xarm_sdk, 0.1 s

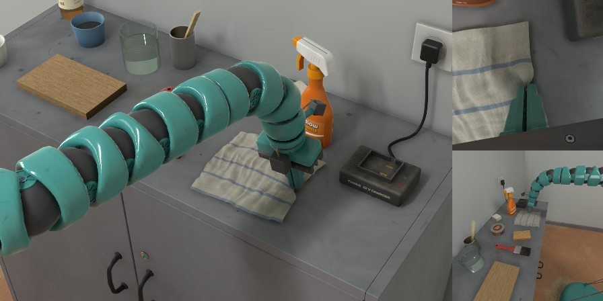R 821 -36 17, 20 6 -98, 53 -85 6, 2. Camera 290 -936 1015, 30 69 -66, 90 -43 -4
arm.set_servo_cartesian([820.6, -36.0, 16.8, 176.4, -11.6, 32.6])
arm.set_gripper_position(13)

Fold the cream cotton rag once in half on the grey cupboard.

arm.set_servo_cartesian([818.9, -35.2, 23.2, 168.0, -11.3, 34.8])
arm.set_gripper_position(5)
